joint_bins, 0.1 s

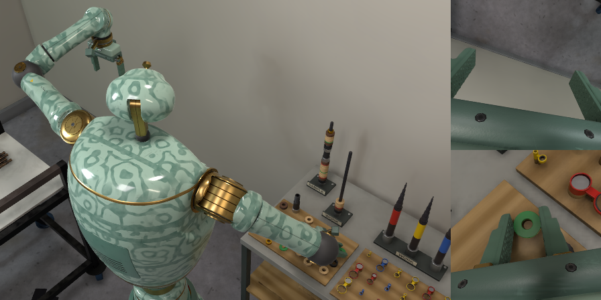R joints 38 54 -87 85 16 -74 -35, 431 -465 39, 55 -53 -64, -69 -72 1, 31. L joints 124 80 -100 103 154 -140 78, 373 459 478, 0 0 -100, 0 100 0, 110. Torso joints 432. Base. Camera -656 -718 1536, 60 40 -69, 55 -84 -1

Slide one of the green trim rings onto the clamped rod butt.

136 134 126 140 138 121 125 48 127 128 128 128 127 129 127 255 129 128 128 128
